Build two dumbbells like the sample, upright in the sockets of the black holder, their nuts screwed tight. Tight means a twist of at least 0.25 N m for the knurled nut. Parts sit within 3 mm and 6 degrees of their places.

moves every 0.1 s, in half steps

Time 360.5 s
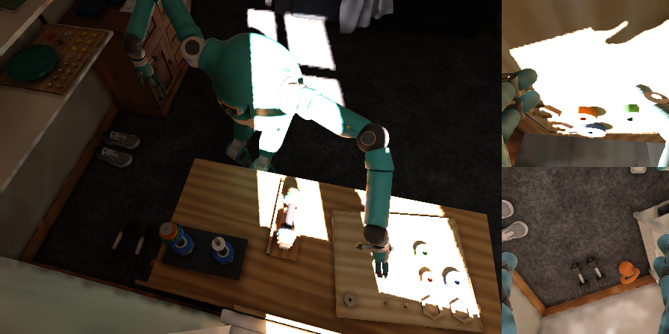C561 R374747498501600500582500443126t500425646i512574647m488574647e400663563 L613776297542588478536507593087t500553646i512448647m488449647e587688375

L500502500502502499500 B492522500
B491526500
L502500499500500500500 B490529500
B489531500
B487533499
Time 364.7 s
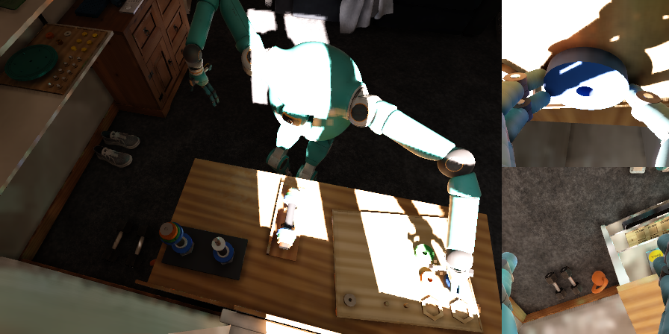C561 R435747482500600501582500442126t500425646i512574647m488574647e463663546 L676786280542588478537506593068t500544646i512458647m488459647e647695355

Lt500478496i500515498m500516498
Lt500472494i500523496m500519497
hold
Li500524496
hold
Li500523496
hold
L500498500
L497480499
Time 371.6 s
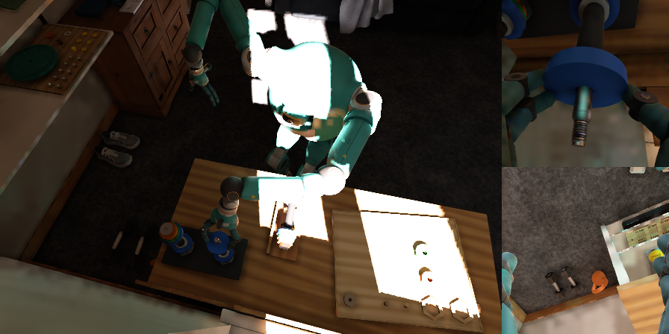C561 R435747482500600501582500442126t500425646i512574647m488574647e463663546 L461736309472586456590507457063t500541645i512459647m488463646e550697345

L500500500t500479496i500518497m500514498
Lt500493500i500506500m500505500
Lt500501500i500499500m500499500
Lt500502500i500498500m500498500
Lt500503500i500497500m500496500
Lt500504500i500496500m500495500
Lt500510500i500491500m500486500
Lt500507500i500494500m500489500
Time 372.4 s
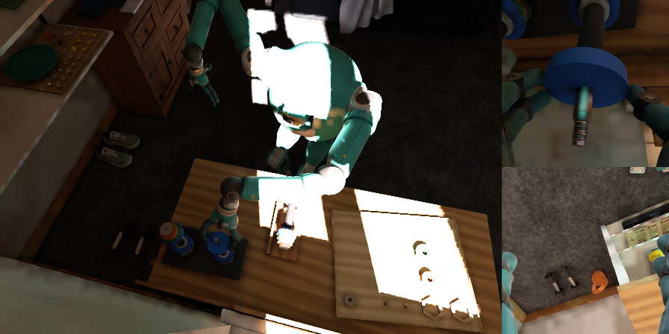C561 R435747482500600501582500442126t500425646i512574647m488574647e463663546 L461736309472586457590507457076t500548646i512453647m488457647e550697345

hold
hold
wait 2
L501498502
L509484514
L523468524
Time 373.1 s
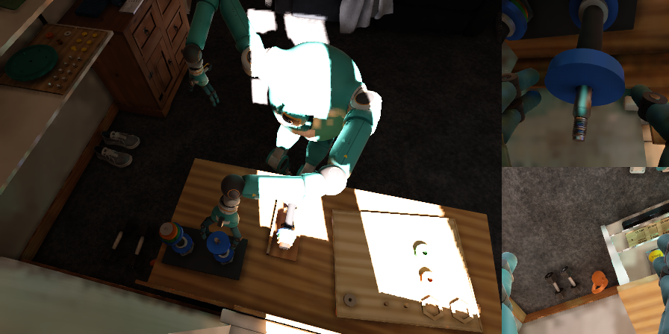C561 R435747482501600501582500442126t500425646i512574647m488574647e463663546 L462735310472586457590507457085t500552646i512450647m488449647e551697345

L551462531500498500500
L578464530500494500500
L596482515502490499500
L607502497502486499500
L606518482502480499500e589504475
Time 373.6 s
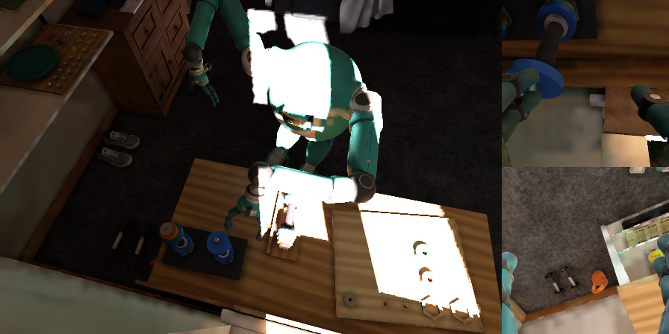C561 R435747482501600500582500442126t500425646i512574647m488574647e463663546 L483729315475585455593507463085t500552646i512450647m488449647e570695337

L605524472504476499500e587504482
L604528470504476499500e583508488
L604530470504476499500e587506493
L602532471502476499500
L601530473502476499500
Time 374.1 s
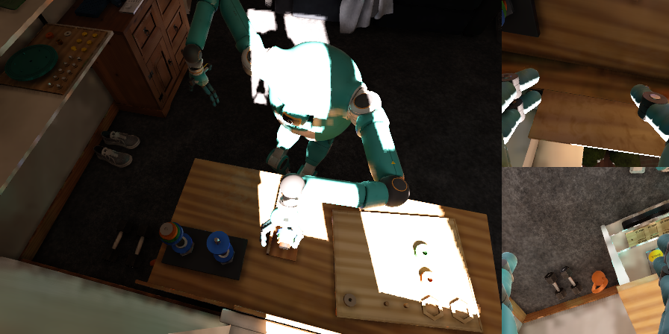C561 R435747482500600500582500442126t500425646i512574647m488574647e463663546 L515737307487586452599508487085t500552646i512450647m488449647e594696334

L602530477502476499500
L603530479502476499500
L603530479502476499500
L603530481502476499500
L605530485502476499500
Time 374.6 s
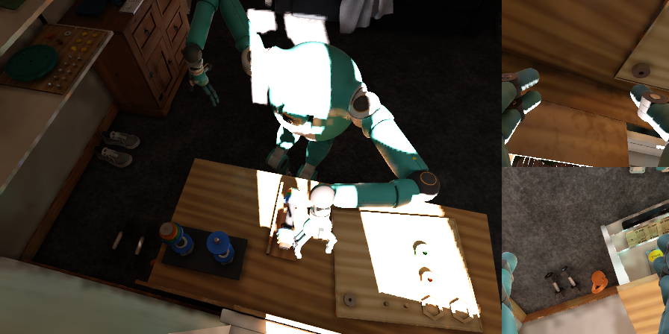C561 R435747482501600500582500442126t500425646i512574647m488574647e463663546 L544745302497587451599508510085t500552646i512450647m488449647e617697338

L605530486502476499500
L605530491502476499500
L606530493502476499500
L606530495502476499500
L607530497502476499500
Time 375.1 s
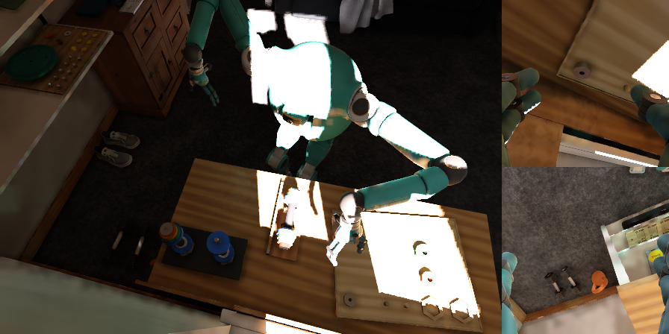C561 R435747482500600500582500442126t500425646i512574647m488574647e463663546 L570753300507588453595508530085t500552646i512450647m488449647e637691348

L606530499502476499500
L605530504500476500500
L606530507500476500500
L606530507502476499500
L605530510502476499500
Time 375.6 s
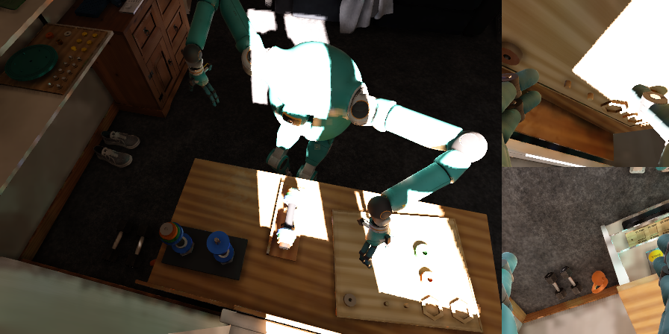C561 R435747482500600500582500442126t500425646i512574647m488574647e463663546 L600761301518588456586508551085t500552646i512450647m488449647e648680360

L605530510500476500500
L604530512499476498500
L605530516501476497500e515476531
L605528516500478500500e512480530
L603528517500482500500
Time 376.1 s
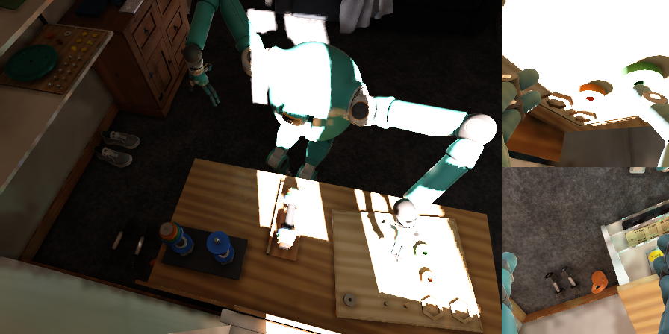C561 R435747482501600501582500442126t500425646i512574647m488574647e463663546 L629769304527588461572507569085t500552646i512450647m488449647e653672370

L604530519502486499500
L599528516500490500500
L581522514
L557514512499498498500
L530508507
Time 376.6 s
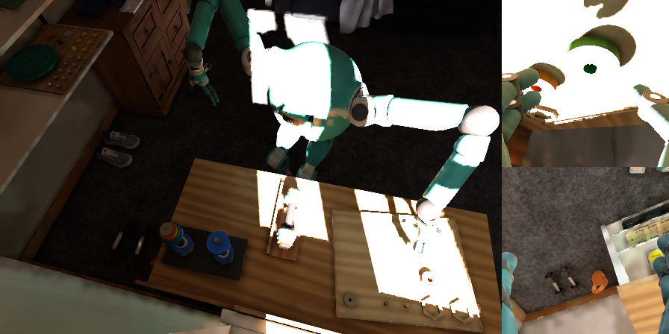C561 R435747482500600501582500442126t500425646i512574647m488574647e463663546 L653776309531588464567507574085t500552646i512450647m488449647e653668374

hold
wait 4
L497500499
hold
hold
hold
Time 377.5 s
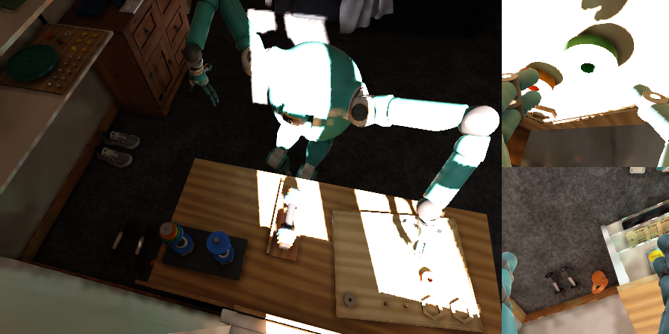C561 R435747482500600501582500442126t500425646i512574647m488574647e463663546 L653776309531588464567507574085t500552646i512450647m488449647e653668374

L505524496t500495500i500501500m500502500
L508544493501500502500t500486500i500508500m500508500
L507546491t500495500i500502500m500502500
L506538494t500489499i500508500m500508500
L503522497t500505500i500499500m500499500
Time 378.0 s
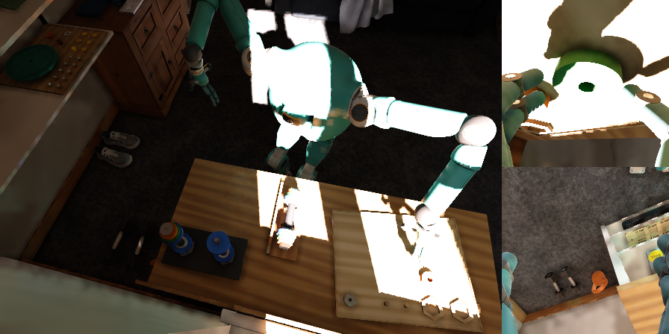C561 R435747482500600501582500442126t500425646i512574647m488574647e463663546 L655784307530588464567507574072t500543646i512454647m488454647e653674369

L502506499
L500500500t500508500
Lt500503500
hold
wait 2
L502500499
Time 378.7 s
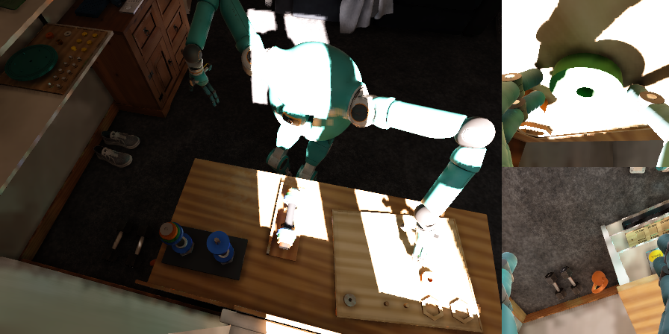C561 R435747482500600501582500442126t500425646i512574647m488574647e463663546 L655786307531588464567507574078t500548646i512453647m488453647e653674368

hold
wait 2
Lt500491500i500508500m500508500
Lt500487500i500511500m500512500
Li500512500m500512500
Lt500499500i500501500m500501500
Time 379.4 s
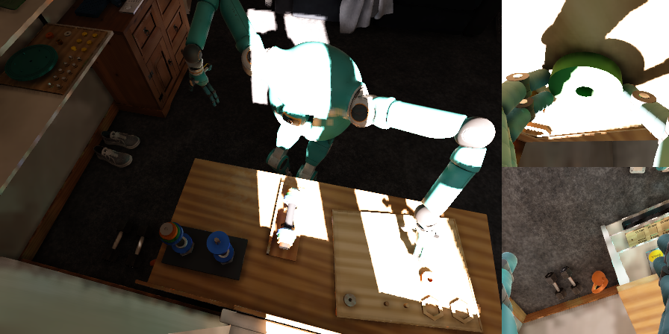C561 R435747482500600501582500442126t500425646i512574647m488574647e463663546 L655786307531588464567507574062t500540646i512460647m488462647e653674368

Lt500490498i500507499m500505499
Lt500480496i500514498m500512498
Lt500475494i500519496m500516497
Li500520496
Lt500473493i500526495m500515497
hold
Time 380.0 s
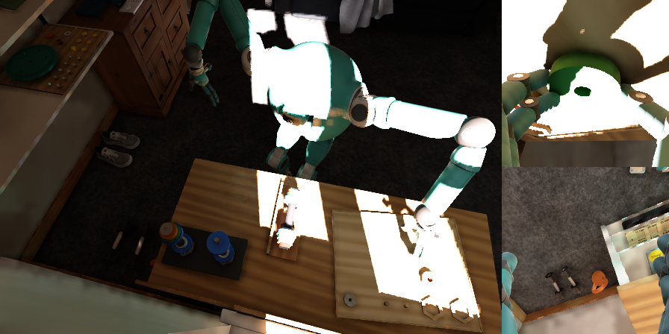C561 R435747482500600501582500442126t500425646i512574647m488574647e463663546 L655786307531588464567507574054t500536645i512461647m488468646e653674368

hold
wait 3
L497488499
L496470499
L481448494
L452432489499502498500
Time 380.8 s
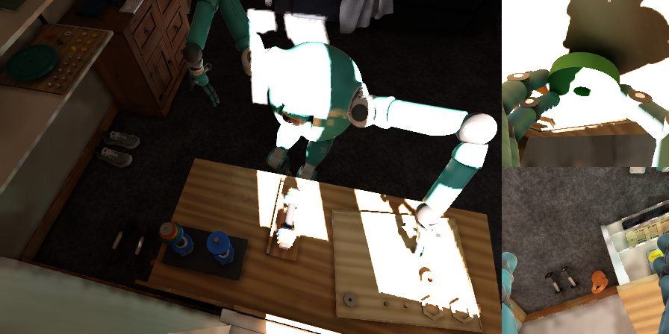C561 R435747481500600501582500442126t500425646i512574647m488574647e463663546 L653780306530588464567507574054t500536645i512461647m488468646e653671371

L425432484500506500500
L411444482500510500500
L404454479500516500500
L399460478500520500500
L397462479500520500500
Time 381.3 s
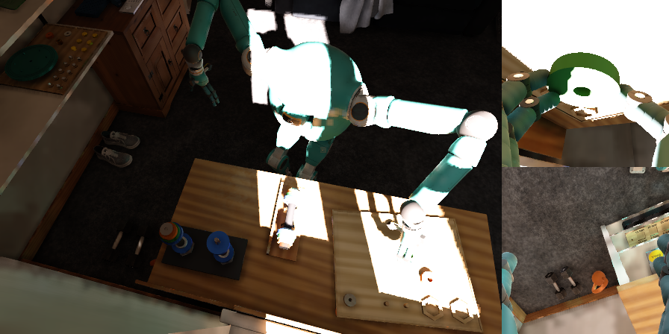C561 R435747482500600501582500442126t500425646i512574647m488574647e463663546 L629766301526588461575507566054t500536645i512461647m488468646e652670370

L398464481498522501500
L399464482498524501500
L399464482498522501500
L397464485500522500500
L398464487499522498500
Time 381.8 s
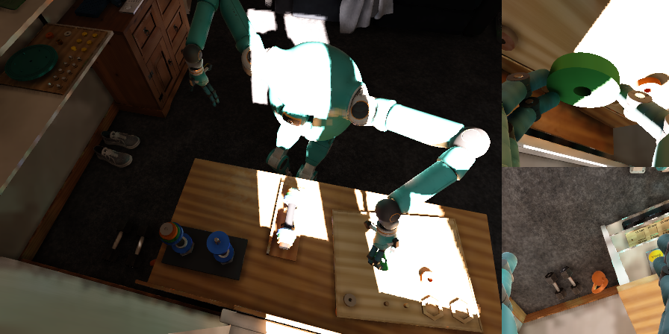C561 R435747482500600501582500442126t500425646i512574647m488574647e463663546 L601757296518588456587507549054t500536645i512461647m488468646e649679361

L396462488498524501500
L397462489498524501500e461532456
L397462491498522501500
L396462494498522501500
L397464498500522500500
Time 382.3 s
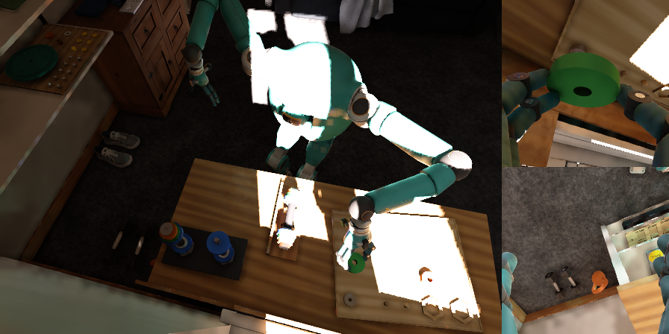C561 R435747482500600501582500442126t500425646i512574647m488574647e463663546 L572747294508587452596507529054t500536645i512461647m488468646e637689349

L397464498500524500500
L396462500498524501500
L396462505498522501500
L397462508498522501500
L397462508498522501500
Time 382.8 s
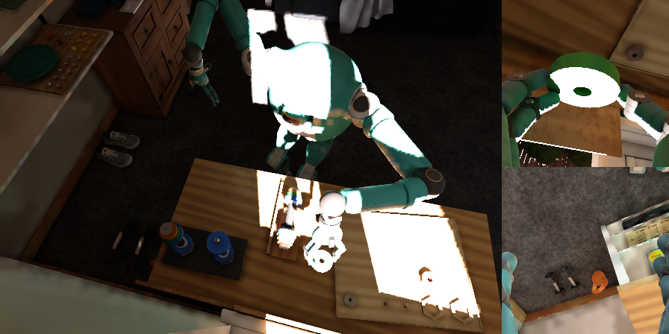C561 R435747482500600501582500442126t500425646i512574647m488574647e463663546 L544737294497587451599507507054t500536645i512461647m488468646e618695338

L398462510498522501500e421498479
L398464512498524501500e418494484
L399464514500524500500e418496489
L398464517500522500500e415492494
L398464519498522501500e419490499
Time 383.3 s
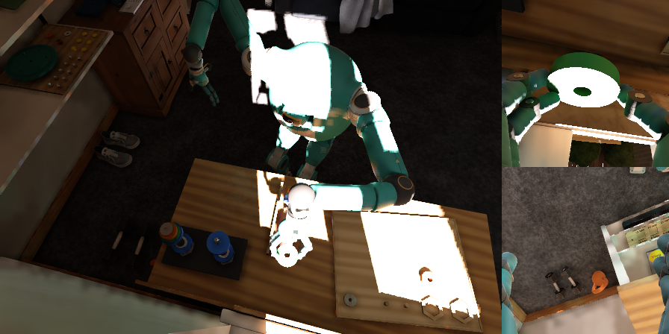C561 R435747482500600501582500442126t500425646i512574647m488574647e463663546 L515728297487587453599507486054t500536645i512461647m488468646e595694334

L399462520498524501500e417486504
L400464522498524501500e416486508
L402462524498522501500e418482514
L400464524498520501500e412480520
L399462525498518501500e414478528
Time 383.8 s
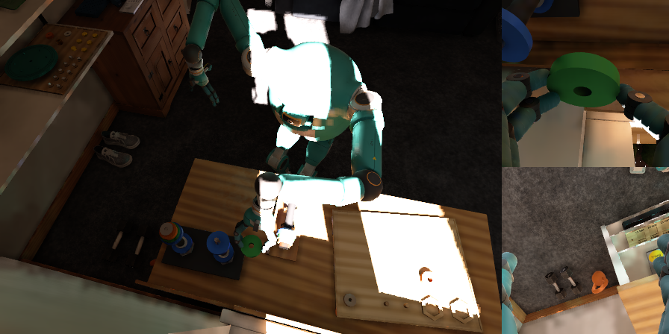C561 R435747482500600501582500442126t500425646i512574647m488574647e463663546 L490719302478587455594506467054t500536645i512461647m488468646e571690337

L399462527498516501500e411476535
L403464525498512501500e405474544
L415466523e415474549
L436476518501502502500e437478543
L461484509
